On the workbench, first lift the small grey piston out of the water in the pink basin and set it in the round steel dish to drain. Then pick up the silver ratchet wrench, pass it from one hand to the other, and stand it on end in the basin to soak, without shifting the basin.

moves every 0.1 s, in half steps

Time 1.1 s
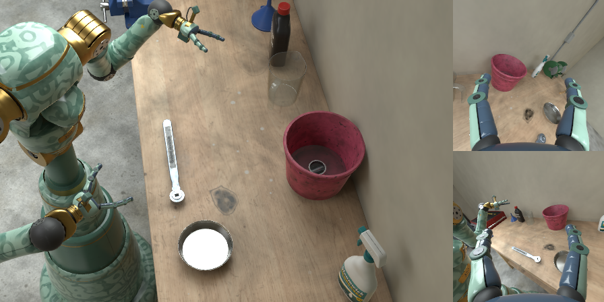C556 R450781420568507573570524433083t500451596i500549597e365808395 L502795537583513446455460420083t500550596i500451597e422834550

R498498501 L498498501t500499500i500501500
L506492498499496503500t500490500i500512500
L518484490497492508500t500488500i500512500
L535474480494486516500t500489500i500511500
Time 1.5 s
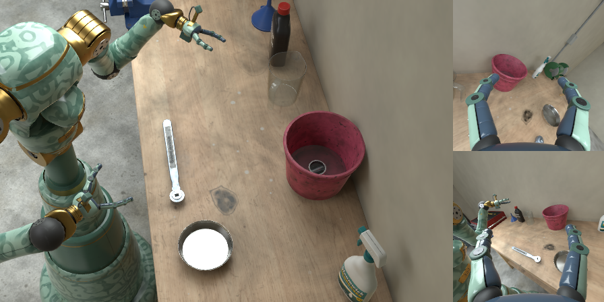C556 R450781420568507573570524433083t500450596i500549597e366808395 L505793535585516449460457419067t500539597i500462597e425833551

L547464473490482522500t500492500i500510500
L556458467489478524500t500494500i500511500
L557454466489476524500t500495500i500511500
L559452466487476525500t500495500i500511500
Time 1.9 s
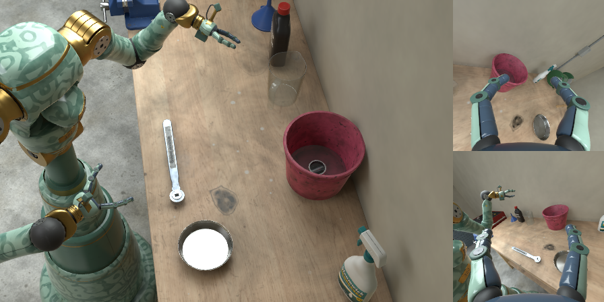C556 R450781420568507573570524433083t500450596i500549597e366808395 L517785528588528461481445419047t500532597i500474597e444827556

L558452464488476527500t500494500i500512500
L558452464488476527500t500493500i500512500
L559452466488474527500t500492500i500506500e596414500
L558452464490476526500t500489500i500505500
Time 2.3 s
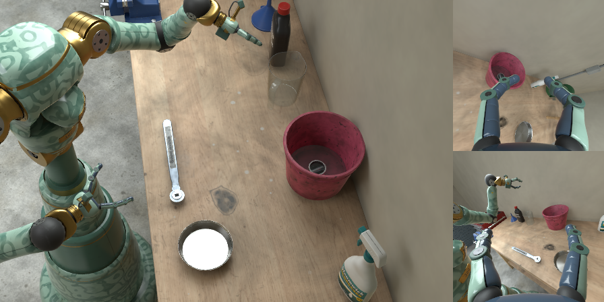C556 R450781420568507573570524433083t500450596i500549597e365807395 L531775520587542474508437423027t500523597i500485597e466811558

R496500502 L558452464490476526500t500496500i500504499
L559454466488476527500t500491497i500516494e569406474
L558452468487474525500t500495500i500500499e566418447
L558452464489476524500t500490497i500509496e561424430
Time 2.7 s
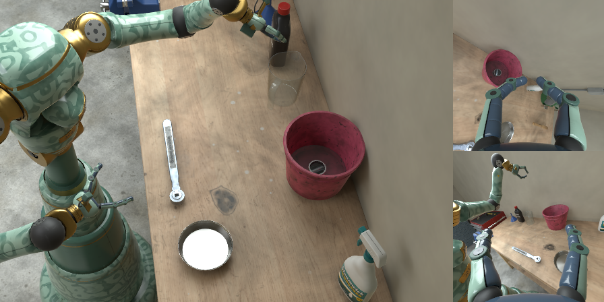C556 R450781420568507573570524433083t500450596i500549597e365808395 L544766513581557486534435432010t500514596i500492595e481791552

L559450461489476524500t500499501i500493502e552424423
L558450462489478524500e543418418
Re502500499 L557450465489478524500e532410414
Re502500499 L553454466491478524500e518406416
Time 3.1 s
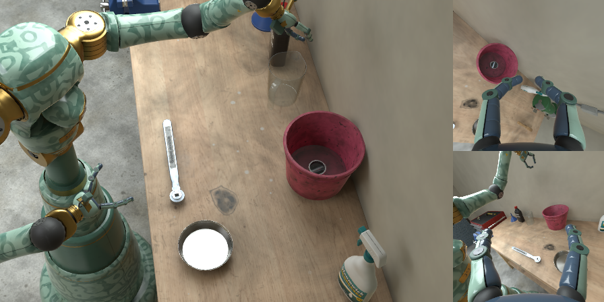C556 R450781420568507573570524433083t500450596i500549597e365807395 L557757505570571493557439445014t500513596i500488596e490774536

L546458471491480519500t500501500e505406421
L536466478492484517500e493410429
L528474484495488513500e484414433
L517482493497492508500
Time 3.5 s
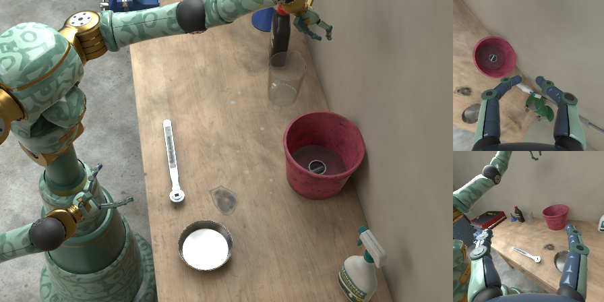C556 R450781420568507573570524433083t500450596i500549597e365807395 L565750501562579497569444454016t500514596i500487596e490755521

hold
hold
hold
hold
hold
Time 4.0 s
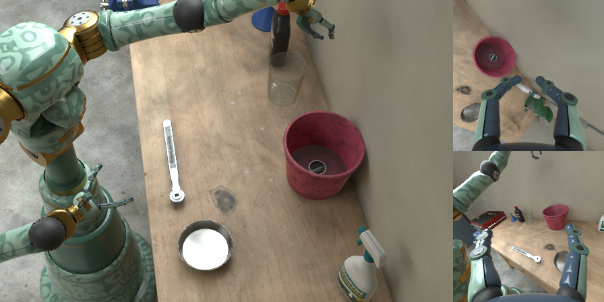C556 R450781420568507573570524433083t500450596i500549597e365807395 L565750501561579497570444455016t500514596i500487596e489751518

L492500501
L490500502
hold
hold
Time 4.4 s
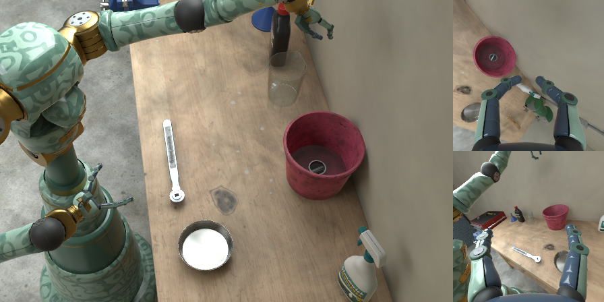C556 R450781420568507573570524433083t500450596i500549597e365807395 L565750501561579497570444455016t500514596i500487596e489752519

hold
hold
R498506501e507512501 L496506502e499504498
R496514502e507522501 L496514502e499512498
R496522502e507530501 L494522502e499520498
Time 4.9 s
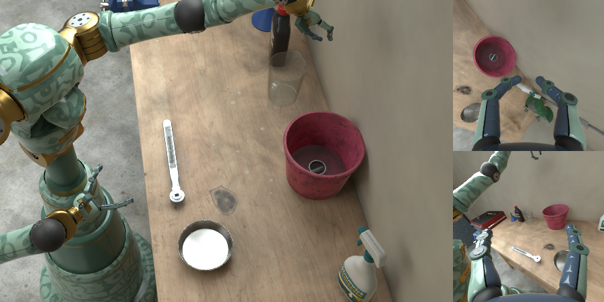C556 R450783420568507573570525433083t500450596i500549597e365809395 L565752501561579497570444455016t500514596i500487596e489754519

R498528501e506536499 L494528502e499528498
R498534501e508542499 L496536502e500534500
R498542501e505546502 L496542502e501542502
R497550503e503550503 L496550502e505550507
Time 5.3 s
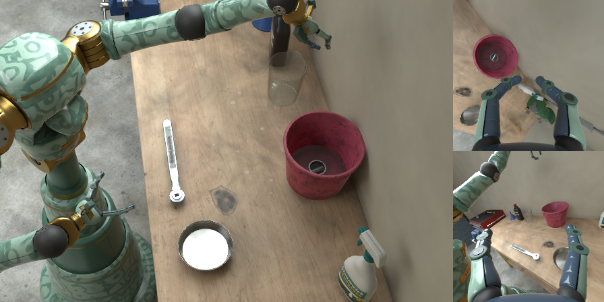C556 R450790420568507573570524433083t500450596i500549597e366818395 L565759501561579497570444455016t500514596i500487596e489761521

R497550503e503550503 L496552502e505552507
R498546501e505548502 L494546502e503548503
R498540501e504544500 L494540502e502542499
R496540502e504544500 L496540502e501540497
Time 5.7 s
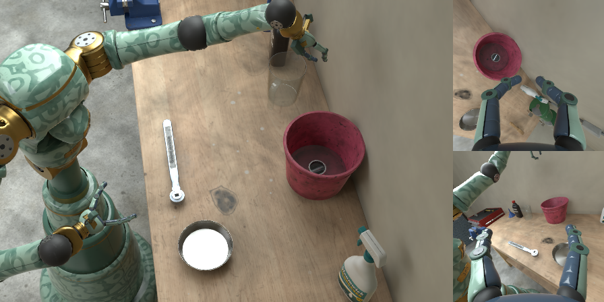C556 R450801420568507573570524433083t500450596i500549597e366828396 L565770501561579497570444455016t500514596i500487596e490772522

R496540502e504544500 L496540502e501540497
R498538501e506544498 L496538502e501540497
R498540501e506544498 L496540502e501542497
R498544501e504546500 L496544500e504544498
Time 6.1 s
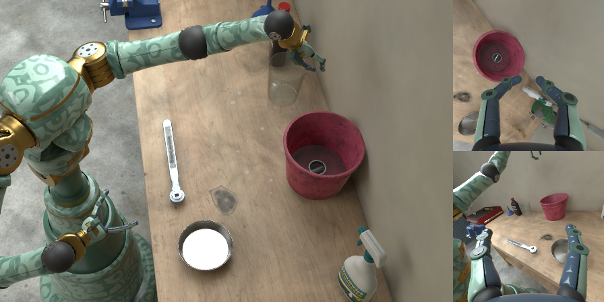C556 R450810420568507573570524433083t500450596i500549597e366837396 L565779501561579497570444455016t500514596i500487596e490781523

R496542502e504544500 L496542500e504542498
R496538502e504542498 L496540502e503540497
R496540502e504544498 L496542502e504542498
R498540501e506546498 L496542502e504544498
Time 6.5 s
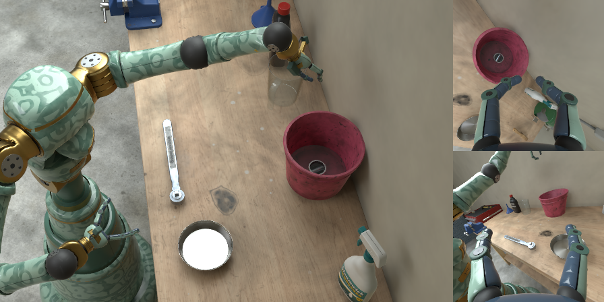C556 R450819420568507573570524433083t500450596i500549597e366847396 L565788501561579497570444455016t500514596i500487596e491790524

R498544501e506546499 L496542502e504544498
R498542501e504546498 L496540502e504544498
R498542501e504546498 L496542502e504544498
R498540501e506546498 L496542502e503544497
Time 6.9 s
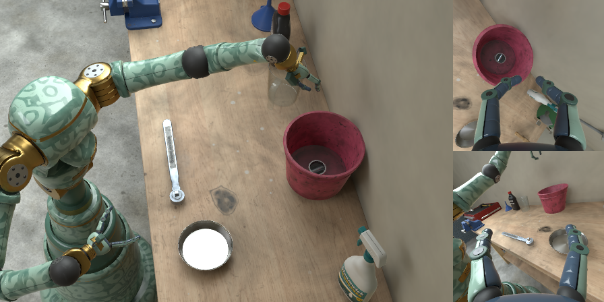C556 R450828420568507573570524433083t500450596i500549597e366856396 L565797501561579497570444455016t500514596i500487596e492800524

R496542502e504546498 L496542502e504544498
R496544502e502546499 L496544502e504546498
R498544501e504546498 L496544502e504546500
R498544501e504546500 L498544501e504546498
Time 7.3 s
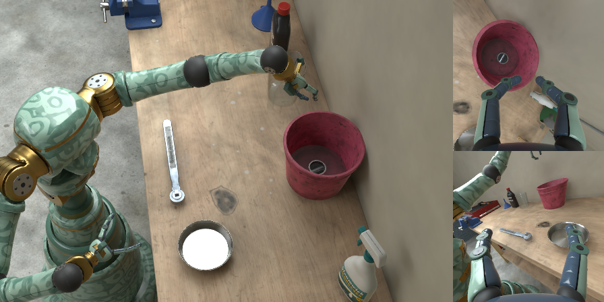C556 R450838420568507573570524433083t500450596i500549597e367866395 L565807501561579497570444455016t500514596i500487596e493810525

R498540501e504544498 L497540499e503542497
R496540502e504544498 L496542500e504544498
R496540502e506544498 L496540502e504544498
R498542501e506546498 L497540503e504544498
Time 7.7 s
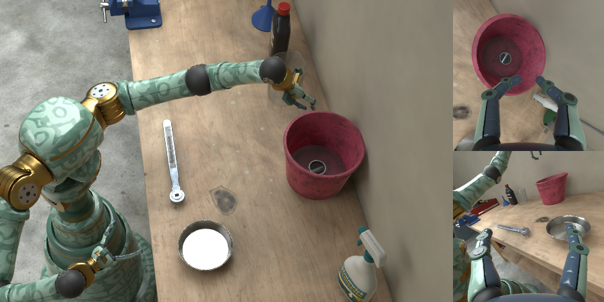C556 R450847420568507573570524433083t500450596i500549597e367876395 L565816501561579497570444455016t500514596i500487596e494819526

R498542501e506546498 L496542502e504546500
R498540501e506544498 L496540502e506544498
R496540502e504544498 L496540502e506544499
R496540502e504544498 L496540502e504542500
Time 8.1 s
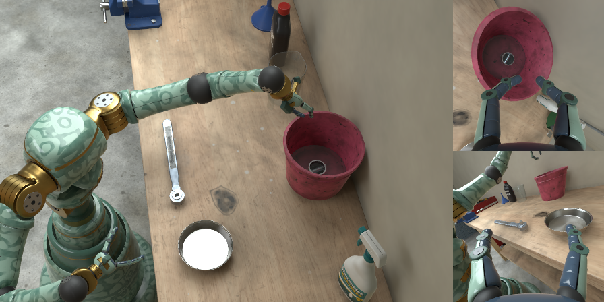C556 R450856420568507573570524433083t500450596i500549597e367885395 L565825501561579497570444455016t500514596i500487596e495829527

R498538501e505542496 L496538502e506542498
R498532501e506540493 L496530502e504538494
R496524502e508536492 L496524500e503530492
R496516502e505526496 L496516500e502522495
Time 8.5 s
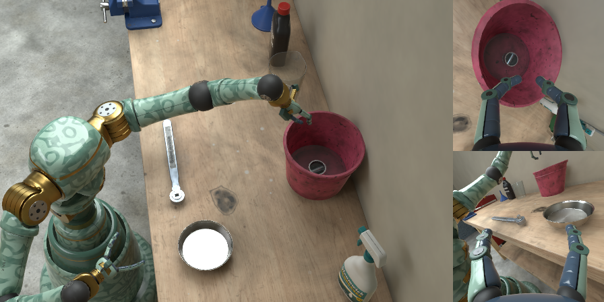C556 R450863420568507573570524433083t500450596i500549597e368894393 L565832501561579497570444455016t500514596i500487596e495837527

R498508501e504512498 L496508502
Re503504501
R496502502
hold
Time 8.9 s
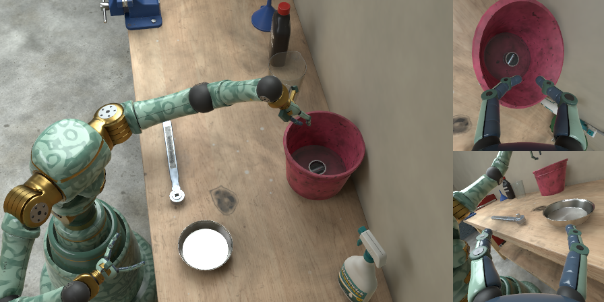C556 R450864420568507573570524433083t500450596i500549597e368895393 L565833501561579497570444455016t500514596i500487596e495839527

hold
hold
hold
Le494488507
Le490478513
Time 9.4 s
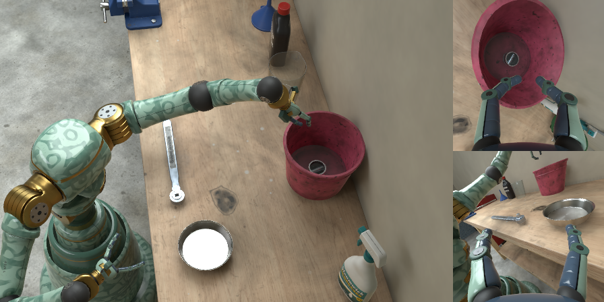C556 R450864420568507573570524433083t500450596i500549597e368895393 L565833501561579497570444455016t500514596i500487596e495838528

Le489474514
L496498502e489474509
Le488474507
Le489476505
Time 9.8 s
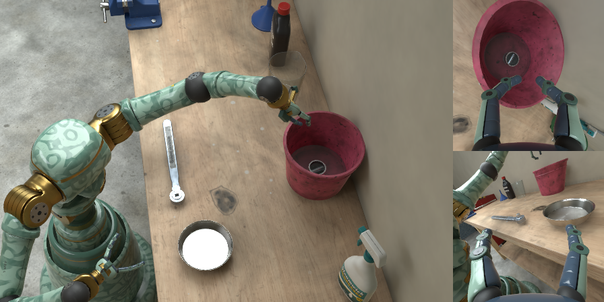C556 R450864420568507573570524433083t500450596i500549597e368895393 L564833501561579497570444455016t500514596i500487596e492832531

Le488472503
Le487472501
Le487474499
Le488474497
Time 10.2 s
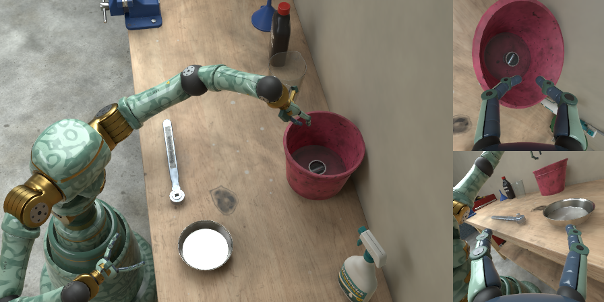C556 R450864420568507573570524433083t500450596i500549597e368895393 L564833501561579497570444455016t500514596i500487596e489826532

Le487474495
Le486472493
Le485472491
Le485472487
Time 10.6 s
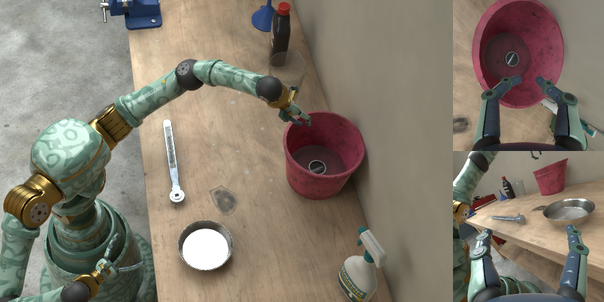C556 R450864420568507573570524433083t500450596i500549597e368895393 L564833501561579497570444455016t500514596i500487596e486820532

Le487476484
hold
hold
hold
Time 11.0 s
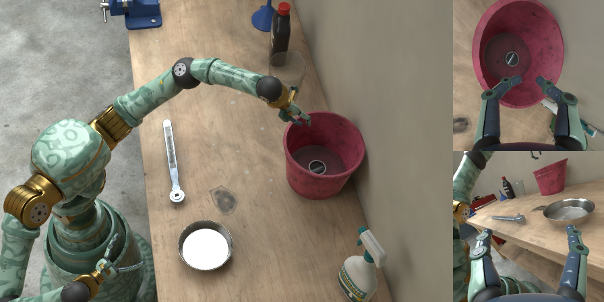C556 R450864420568507573570524433083t500450596i500549597e368895393 L564833501561579497570444455016t500514596i500487596e484817531

L506518499498498505500
L514538498497496512500
L522558495497494519500e536542463
L524572496499494522500e540556452
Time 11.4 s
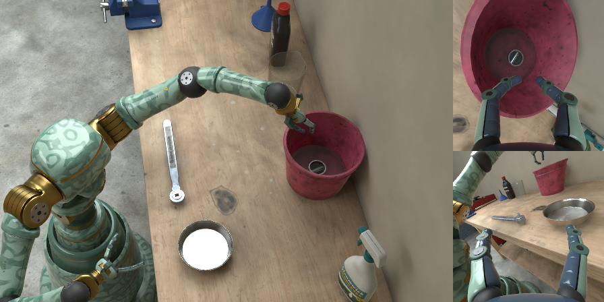C556 R450864420568507573570524433083t500450596i500549597e368895393 L568842500553585497576451458016t500514596i500487596e488822526

L523580499499492522500e538560447
R498498501 L518580497498492520500e532560443
L510580498497494519500
L504576500498496516500
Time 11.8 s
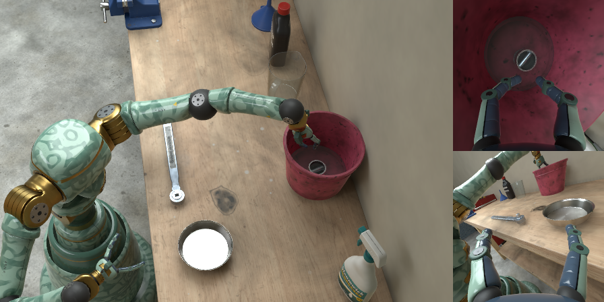C556 R450864420568507573570524433083t500450596i500549597e368895393 L572860499540592498585462463016t500514596i500487596e495833517

L501564502500498511500
L500556500501498506500
L501548502500498504500
L501542502500498504500
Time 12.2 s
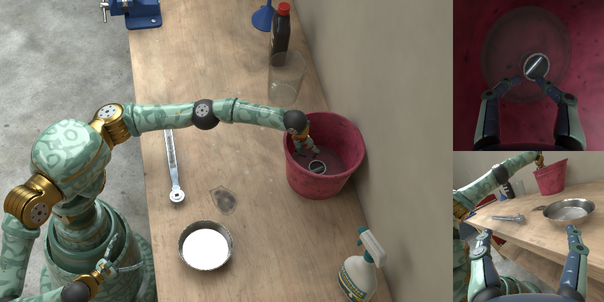C556 R450864420568507573570524433083t500450596i500549597e368895393 L574872499535594499587467464016t500514596i500487596e497840513

L500536500
L497526499
L496514502
hold
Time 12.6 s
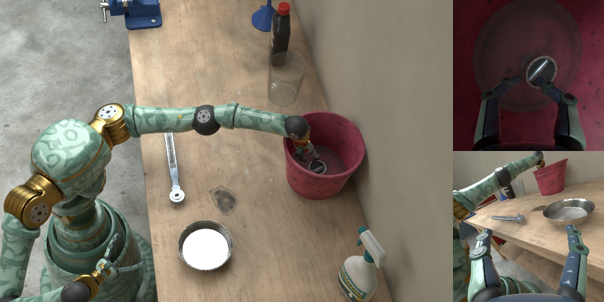C556 R450864420568507573570524433083t500450596i500549597e368895393 L574876499534594499588468464016t500514596i500487596e497844511

hold
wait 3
L494496501
hold
hold
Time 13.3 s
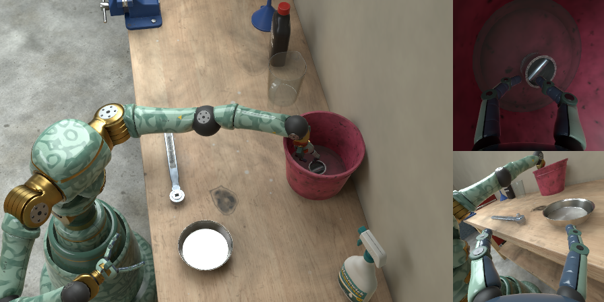C556 R450864420568507573570524433083t500450596i500549597e368895393 L574876499534594499588468464016t500514596i500487596e497844511

hold
L494506501500502500500
L494512501
L494514502
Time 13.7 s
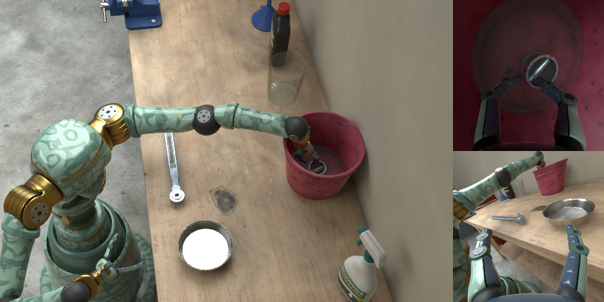C556 R450864420568507573570524433083t500450596i500549597e368895393 L574877499534594499587468463016t500514596i500487596e498844512

L497514503
L496514502501502502500
L496514502
hold
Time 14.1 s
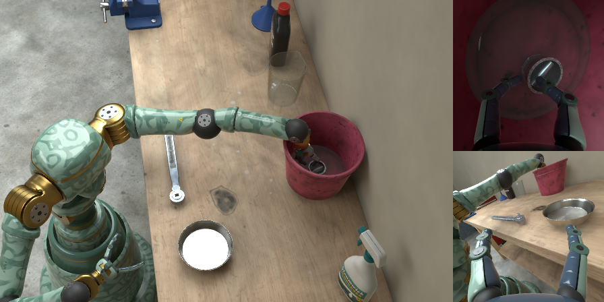C556 R450864420568507573570524433083t500450596i500549597e368895393 L575880499534594499587468463016t500514596i500487596e498847509

hold
hold
Lt500496500i500504500
hold
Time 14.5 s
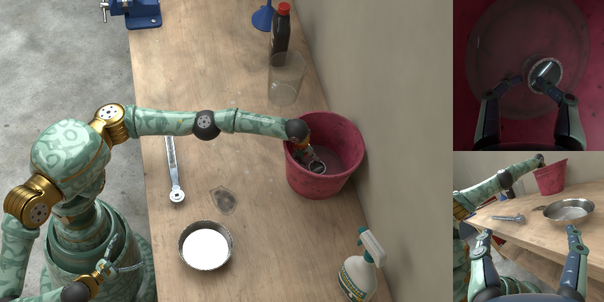C556 R450864420568507573570524433083t500450596i500549597e368895393 L575880499534594499587468463015t500514596i500488596e498847509

Li500504500
L494506501t500495500i500504500
Li500504500
Lt500499500i500504500
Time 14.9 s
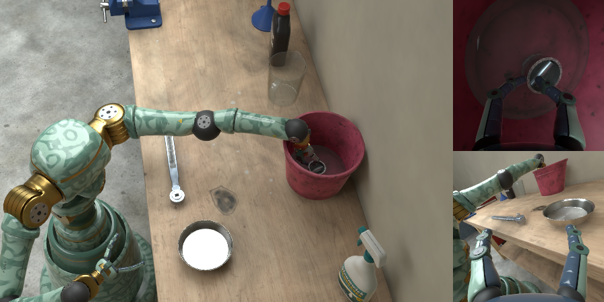C556 R450864420568507573570524433083t500450596i500549597e368895393 L575880499534594499587468463008t500513597i500494597e498847509

Lt500500499i500504500
Li500504500
Lt500497499i500502499
Lt500489497i500512493
Lt500482492i500521485
Lt500478489i500525480
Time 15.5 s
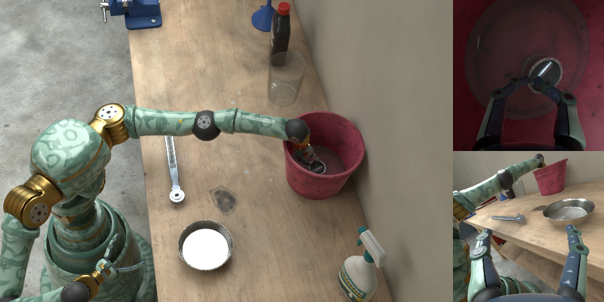C556 R450864420568507573570524433083t500450596i500549597e368895393 L575880499534594499587468463000t500508594i500499594e498847509

Lt500484493i500520486
Lt500492497i500515491
Lt500491496i500516489
Li500517488
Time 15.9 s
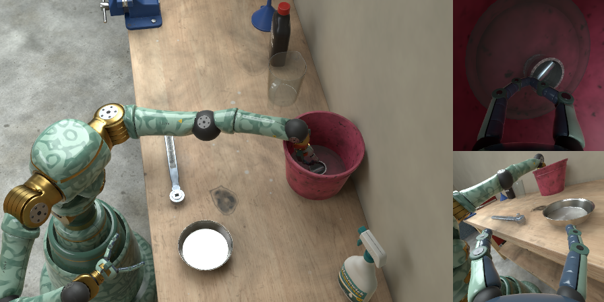C556 R450864420568507573570524433083t500450596i500549597e368895393 L575880499534594499587468463000t500506593i500500594e498847509

Lt500489495i500518487
Lt500491496i500516489
Lt500498499i500505496
Lt500506503i500492502
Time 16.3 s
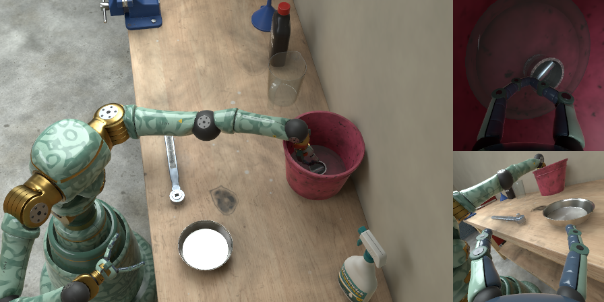C556 R450864420568507573570524433083t500450596i500549597e368895393 L574880499534594499587468463000t500506593i500499594e498847509

Lt500508504i500487503
Lt500510504
Lt500511504
L496506502t500511504
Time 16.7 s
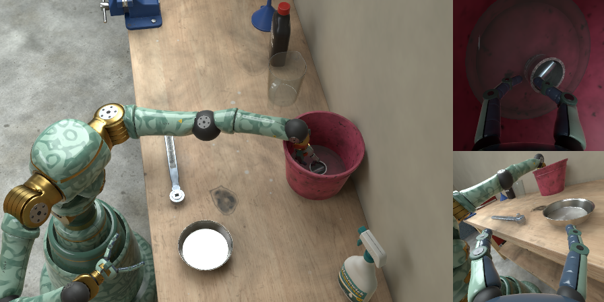C556 R450864420568507573570524433083t500450596i500549597e368895393 L574880499534594499587468463014t500512595i500487597e498847509

Lt500509503
L496506502500500500500
L498508501499500498500e501500513
L498510501t500502501e501500513
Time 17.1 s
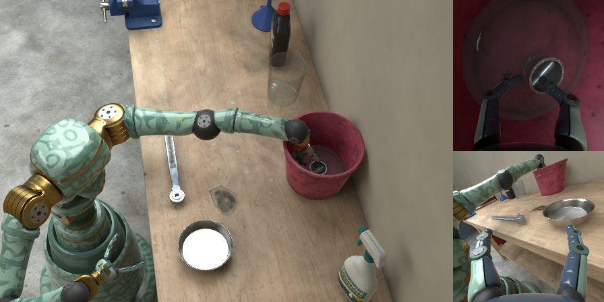C556 R450864420568507573570524433083t500450596i500549597e368895393 L575880498535594498587467463020t500518597i500487597e498847509

Lt500501501
L497510503t500500501
Lt500498501
Lt500497501
